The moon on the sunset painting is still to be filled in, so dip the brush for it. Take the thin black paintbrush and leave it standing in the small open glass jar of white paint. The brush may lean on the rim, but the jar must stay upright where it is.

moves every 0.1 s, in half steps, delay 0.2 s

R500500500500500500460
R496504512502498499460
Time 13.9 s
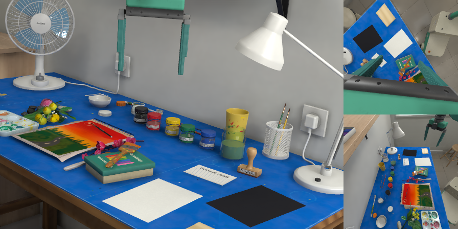C517 R493580574500600500400500498128e422503640

R488512534502496499460
R480524559504496501460
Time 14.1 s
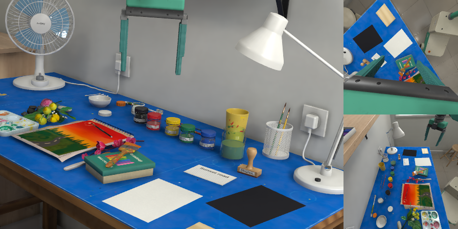C517 R493580574500600500400500498116e422503640

R472534581507494502460
R467538591509492501481
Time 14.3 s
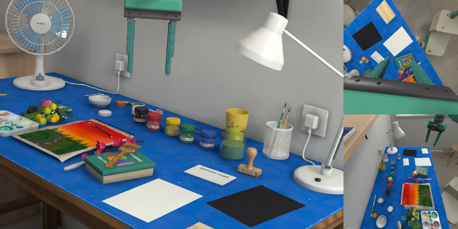C517 R491582579500600501400500496062e421503642

R467540596509490501500
R469540595509490501500
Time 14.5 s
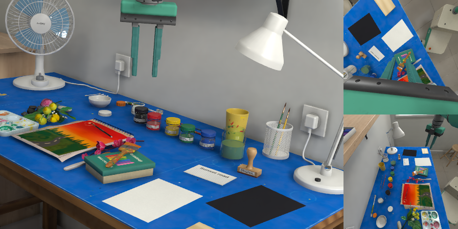C517 R488586588500600504400500493030e418503648

R469542595509490501500
R468542593511490503500
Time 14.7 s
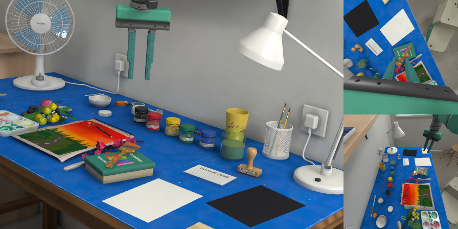C517 R485590599499600508401500490030e413504654

R469544595511490503500
R468544593511488503500
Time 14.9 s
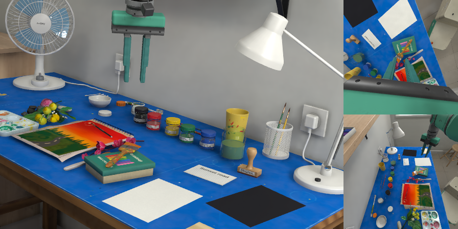C517 R482594607499599510401500487030e409505659

R466546594511488503500
R467546591511488503500
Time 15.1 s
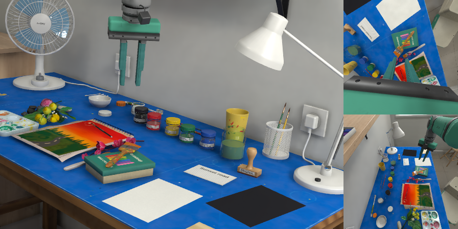C517 R479598617498599514401500483030e405506663

R468548593511488503500
R469550591512488504500
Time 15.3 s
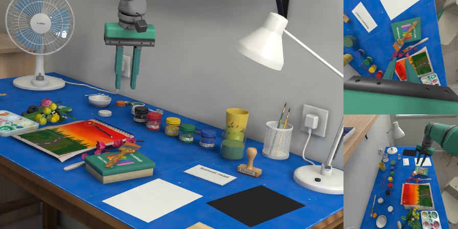C517 R475605630496598519403500477030e402507667

R469552589514486504500e484512516
R469554589514484504500
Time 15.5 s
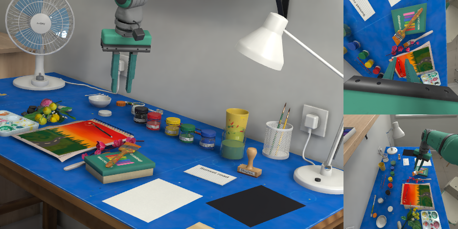C517 R471610640494597523404500473030e398509670

R469554589515484506500
R469558584515484508500
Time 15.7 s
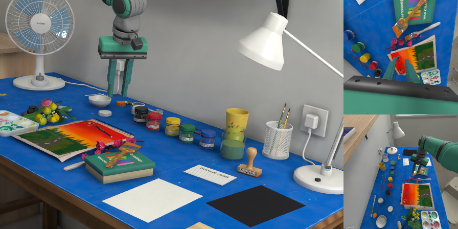C517 R468616650491596527405500467030e396510672

R470562580517484507500
R471568577520480508500
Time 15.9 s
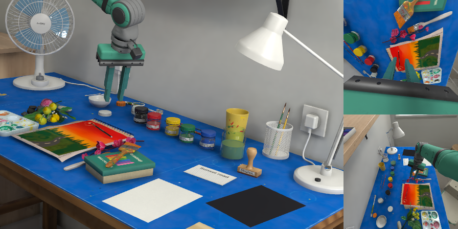C517 R465622659486594531408500462030e395513674

R471574571520478510500
R477572556515484508500
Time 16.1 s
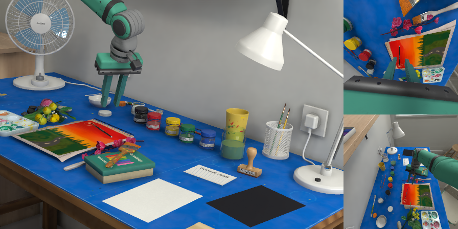C517 R462630668482591536410500455030e396517675

R486566539508492504500
R492554522
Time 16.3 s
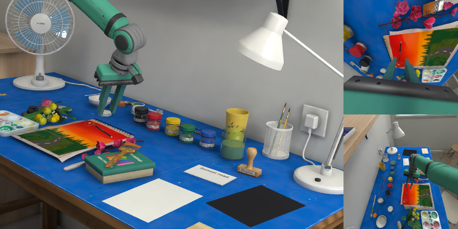C517 R459636674476589540414499450030e398523674

R497542509502500499500
R499524503
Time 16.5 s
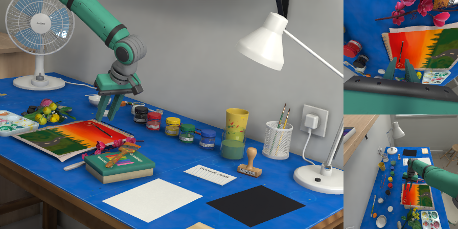C517 R457645679473587542416499446030e399528673

hold
R500500500
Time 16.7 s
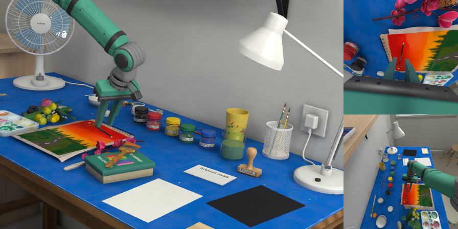C517 R457648680473587542416500446030e400532673

hold
hold
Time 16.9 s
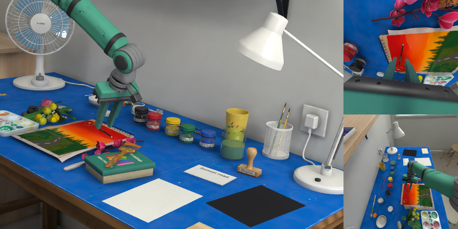C517 R457649680473587542416500446030e400533673

R500502500
R501506502
R501510502
R503512501
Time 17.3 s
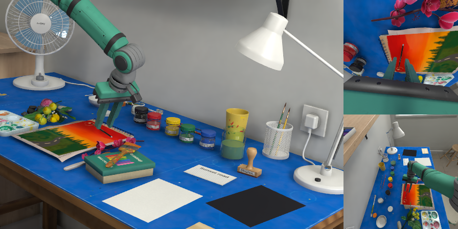C517 R457650680473587542416500446030e400533673

R502512499
R500510500
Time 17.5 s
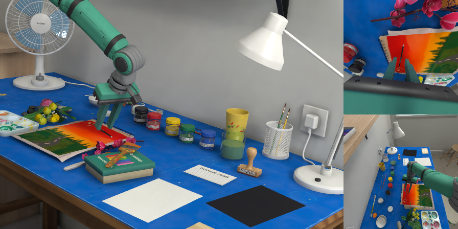C517 R457651680473587542416500446030e400533673

R498508501
R500506500
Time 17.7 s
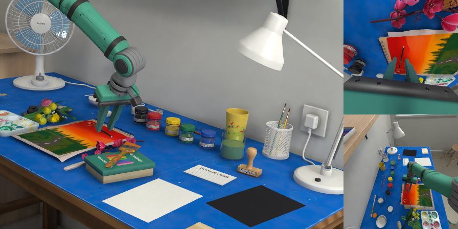C517 R457652680473587542416500446030e401534673

R500506500
R500508500
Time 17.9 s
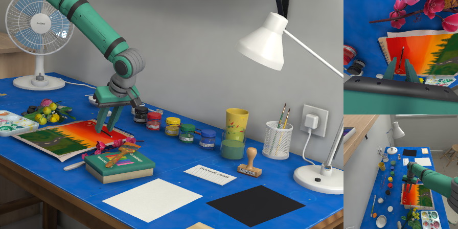C517 R457653680473587542416500446030e401535673

R500500500
hold
hold
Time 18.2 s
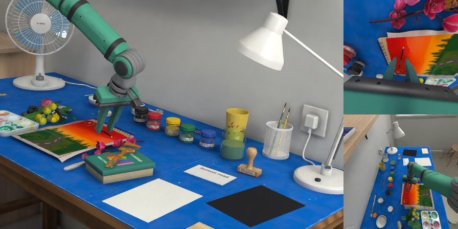C517 R457653680473586542416500446030e401535672

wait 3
R500500500500500500490
R500500500500500500490
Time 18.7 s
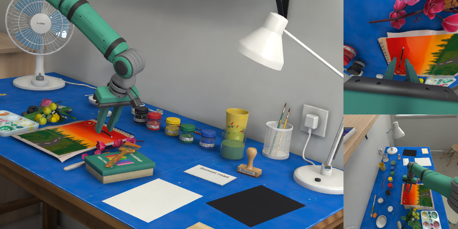C517 R457653680473587542416500446030e401535673

R500500500500500500490
R500500500500500500490
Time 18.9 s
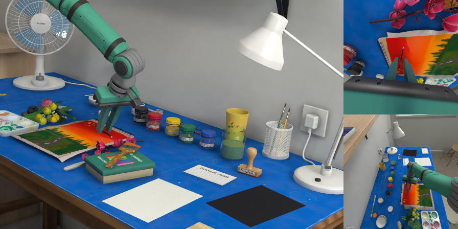C517 R457653680473587542416500446020e401535673

R500500500500500500495
R500500500500500500495
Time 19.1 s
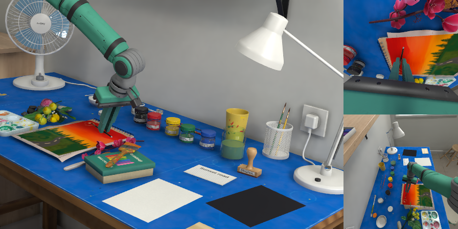C517 R457653680473587542416500446010e401535673

hold
hold
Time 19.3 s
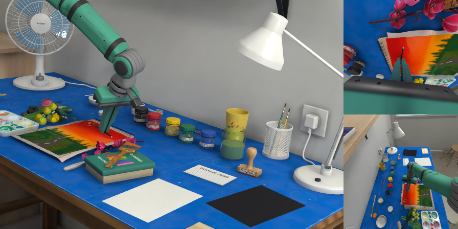C517 R457653680473586542416500446004e401535672

hold
R500500500500500500490
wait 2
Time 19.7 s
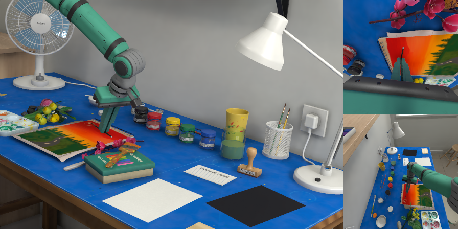C517 R457653680473586542416500446004e401535672

R500498500
R503486497
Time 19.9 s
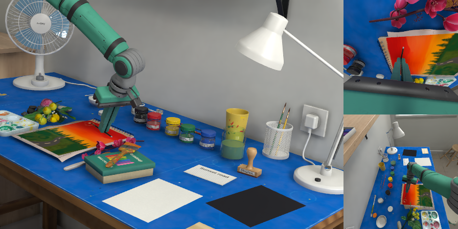C517 R457653681473587542416500446004e401535673

R501470502499500498500
R504454513494496494500
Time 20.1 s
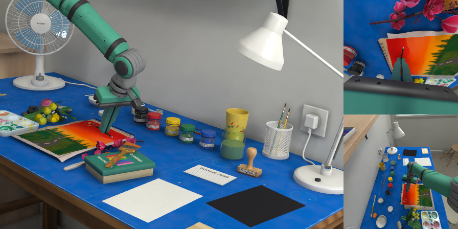C517 R458653679473586543415500447004e401535672

R511440520488492489500
R520430527482490485500
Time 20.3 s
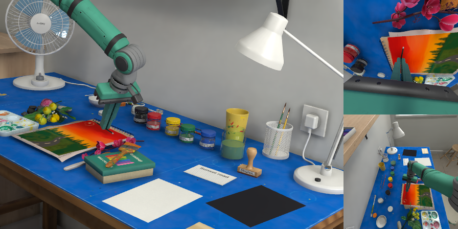C517 R458649680474587542415501447004e401533673

R530428534480490479500
R539432540480490477500
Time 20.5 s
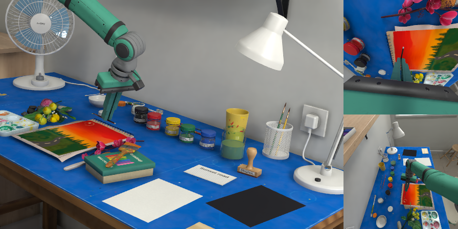C517 R459642683477590536418502443004e396529676

R543438547480490477500
R546446556479488475500
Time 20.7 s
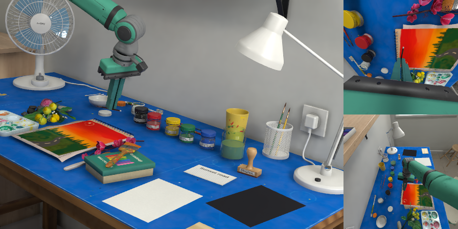C517 R463634687483594528420504440004e390525679

R548454560481488475500
R546462563483488474500
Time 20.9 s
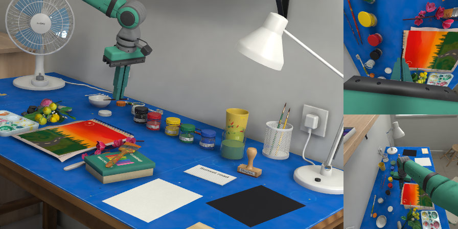C517 R468627692490597520423505436004e386523682

R544466563485488473500
R538474557488488477500
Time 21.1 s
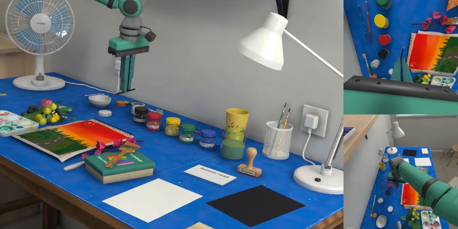C517 R474622698499599512427507432004e382524684

R532482546489492480500
R524490534493494485500
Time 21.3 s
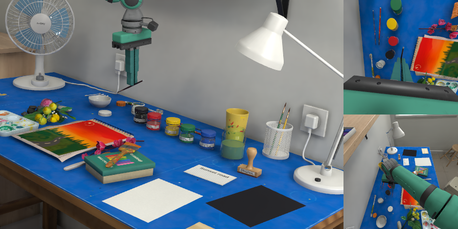C517 R478619705507600506431510428004e380526685

R514496523497494491500
R508496510498498494500
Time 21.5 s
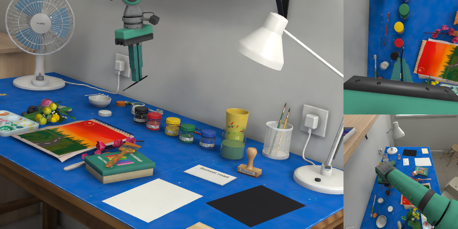C517 R481617710513599503433511426004e380528686

R502498506499500498500
hold
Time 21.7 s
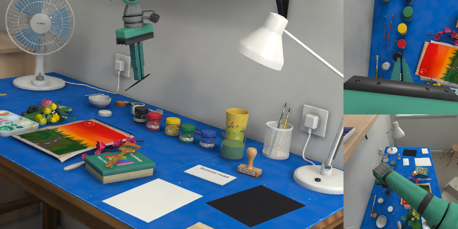C517 R483617711516599502435512425004e379529686

hold
R510496518496496493500
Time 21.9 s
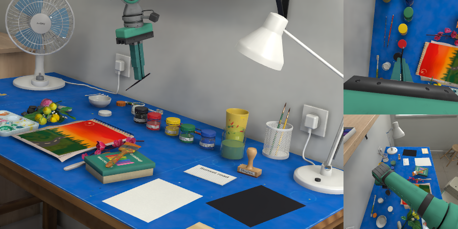C517 R483617712517599502435512425004e379530686

R521494537493492485500
R529494549489488479500
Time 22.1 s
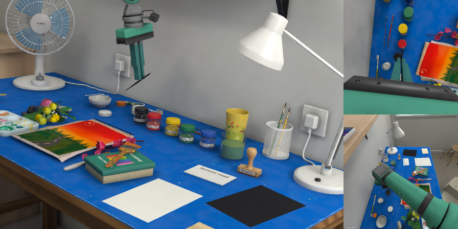C517 R483617712517599502435512425004e379530686

R532496559487486473500
R529500560485484469500
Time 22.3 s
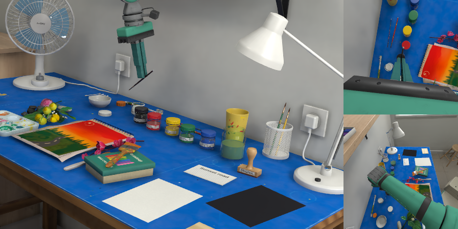C517 R486616717523597499439513422004e379532686

R521506556488484470500
R514512548490484472500
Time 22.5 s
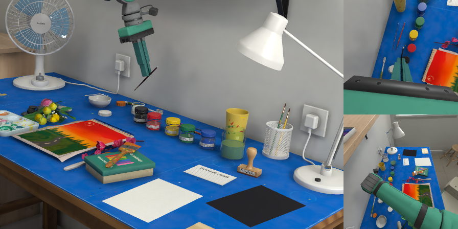C517 R490616724533594494445514418004e379536686

R507518540491486473500
R499528530494492483500
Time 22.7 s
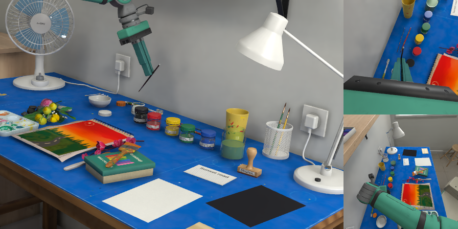C517 R492617729543590492452516414004e378541687

R496538518
R493542511
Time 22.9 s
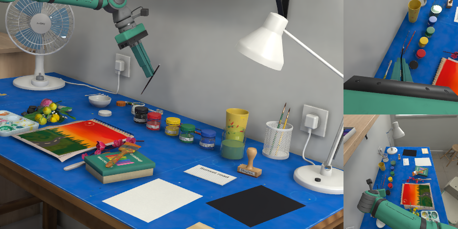C517 R492619734551585492457517411004e375545688

R487540513
R487540513
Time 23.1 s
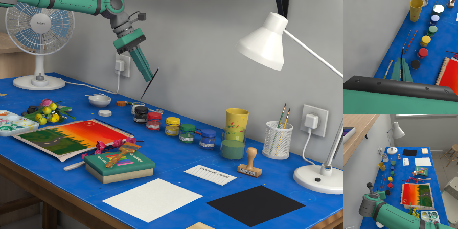C517 R492622735552585491458517411004e375549687

R487538511
R488534508
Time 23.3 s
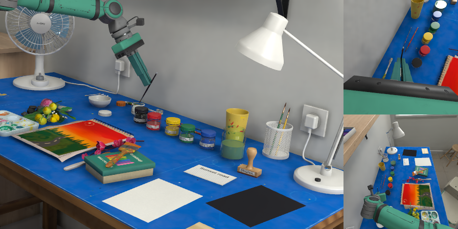C517 R490628737553585491458517411004e375552687

R489526510502498499500
R494518506
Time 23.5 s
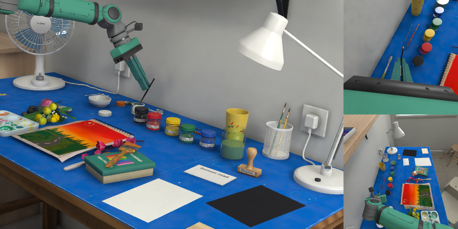C517 R489631737552585491458517411004e375554686

R495512504
hold
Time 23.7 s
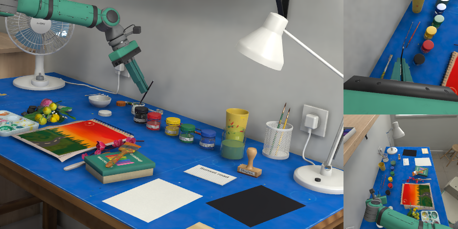C517 R488635738553585492458518411004e375556686

hold
hold
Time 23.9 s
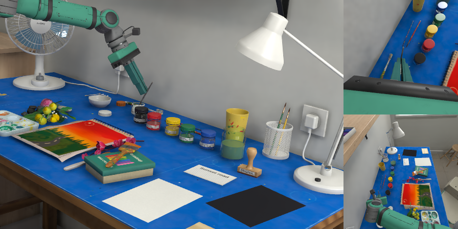C517 R487636739553585492458518411004e375557686

hold
R500500500500500500540
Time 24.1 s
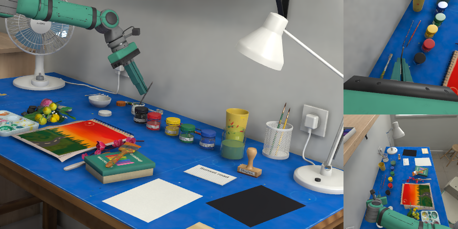C517 R487636739553585492458518411004e375557686

R500500500500500500540
R500500500500500500537
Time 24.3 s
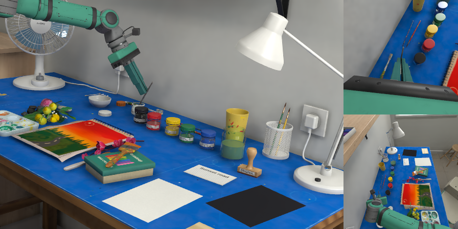C517 R487636739553585492458518411004e375557686

hold
R498496501
